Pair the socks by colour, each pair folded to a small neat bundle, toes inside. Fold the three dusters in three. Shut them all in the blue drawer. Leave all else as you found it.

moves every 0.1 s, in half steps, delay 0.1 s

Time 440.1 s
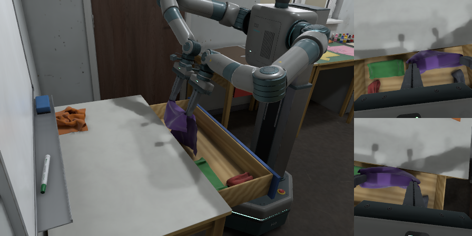C530 R505651563468593484457500590002e493541635 L523650524467593485457500590002e581583458

R554530526493500516500 L557530525492500514500
R558532528493502516500e490586483 L556532527491500516500
R558532528493502516500 L558534526491500516500
R558532528493502516500 L558534526493500516500
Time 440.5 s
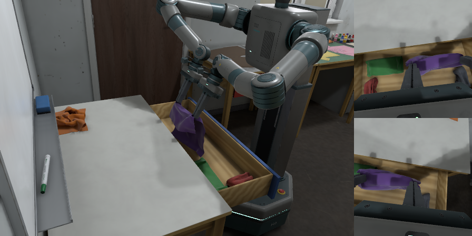C530 R513656567460590481457500590002e491552632 L532655528459589481457500590002e581591460

R554534526493500516500 L556534527494498515500e496552524
R552534525493500516500e503596469 L554534526494498515500e494552528
R550536525494500515500e507608479 L550536525492500514500
R549538524494502515500e512614477 L549536522492500512500
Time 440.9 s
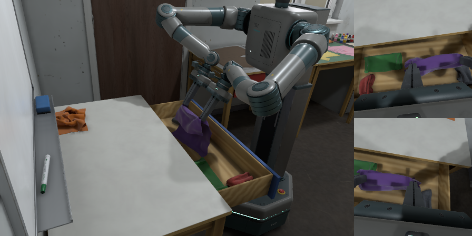C530 R522661571453585477457500590002e492567627 L540661532452585478457499590002e581599464

R547540523494502513500 L548540521492500512500
R546542520494502513500 L548540521494500513500
R544540519494500513500 L544540519494500513500
R539538520495500511500 L540538518495500511500
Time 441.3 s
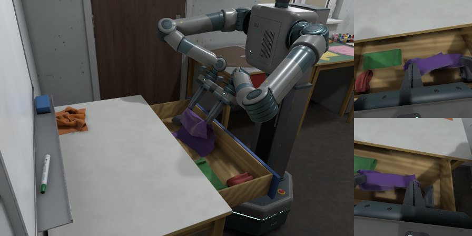C530 R529668574447581474457500590002e494583623 L547668535446580475457500590002e581609469

R534532517495500511500e521564472 L535532515496500509500
R527526514 L527526514497500507500
R518516508 L518516508
hold
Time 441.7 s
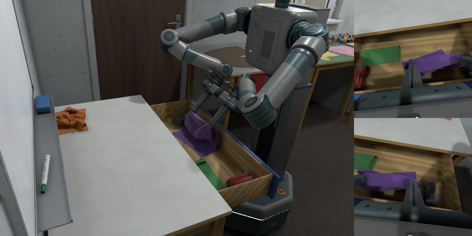C530 R534673576443577472457501590002e498592619 L552673538442577473457499590002e583616473

hold
hold
hold
hold
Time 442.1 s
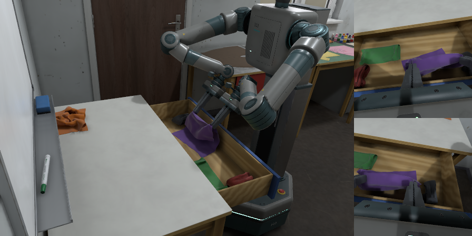C530 R535674577443577472457500590002e498593619 L553674538442577473457499590002e583616473

hold
hold
hold
hold
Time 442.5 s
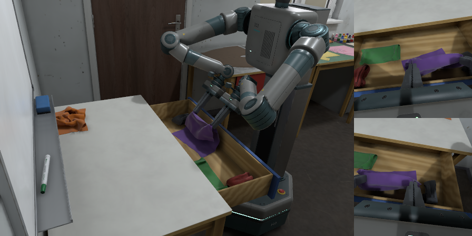C530 R535674577443577472457500590002e498593619 L553674538442577473457499590002e583616473

hold
hold
hold
hold
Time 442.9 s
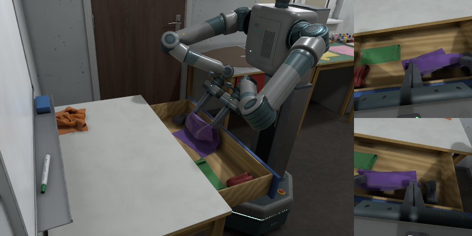C530 R535674577443577472457500590002e498593619 L553674538442577473457499590002e583616473

hold
hold
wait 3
R492486499503502499500 L493488497502500496500e493480490
R481472494506502496500 L482478492505500494500e495462478
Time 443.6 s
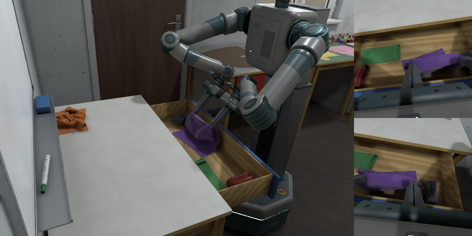C530 R535674577443577472457500590002e498593619 L553674538442577473457499590002e583616473

R469456486510500491500 L469464486509500491500e496442461
R460446482514500489500 L461456480512500488500
R452438479515500487500 L455450478515500487500
R451436476515502487500 L451448476515502487500
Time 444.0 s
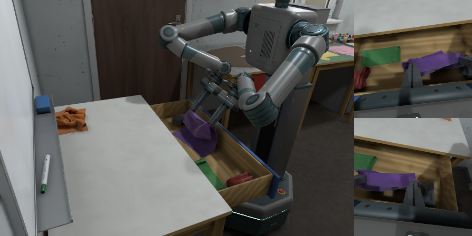C530 R529667574446581477457497590002e494579622 L548669536446581477457497590002e582607466

R449438477515502487500e484390532 L449450477515502487500
R450442475515502487500 L447452476515502487500
R447444476514502484500 L445454476515502485500
R445446476514502484500 L443454475515502485500e516428459
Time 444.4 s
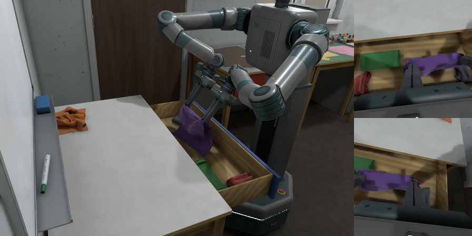C530 R521658570452586484457493590002e492563627 L540661532452586484457493590002e585595459

R444448473514502484500 L444456473515502485500e516430463
R442448472513502486500 L443458475515502487500e514436469
R442452472513502486500 L444462473515502487500
R444454473513502486500 L442464474515502487500
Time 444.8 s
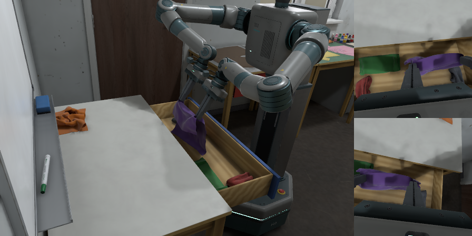C530 R512650566459591491457489590002e491551631 L531655527459591491458490590002e587585454

R442456472513502486500 L442466472513502486500
R442460474513504486500e505460502 L442468474514502484500
R442462474513504486500 L442470474514502484500
R443464475513504486500 L443472475513502486500
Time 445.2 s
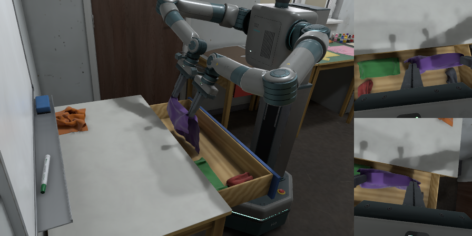C530 R503644562467594499457486589002e492544632 L521650523467594498457487590002e587579452

R451468476510502487500 L451474478512502488500
R462476481509502491500 L460478482509502491500
R476484489505502494500 L476486489
L487492494
